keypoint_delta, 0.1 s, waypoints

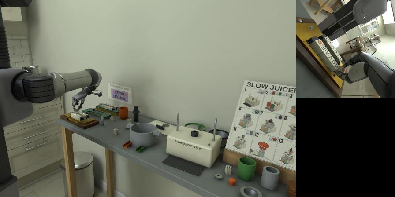R -434 430 1221, -27 96 -2, -62 -19 -76, 6, tips 13 26 104, 13 51 105, 5 38 53, -8 36 47. Base. Camera 1331, 1 28 96, 100 -2 0

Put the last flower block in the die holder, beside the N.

R500504501496500493504502502t501513496i502488496m500500500r500499501 B500500500
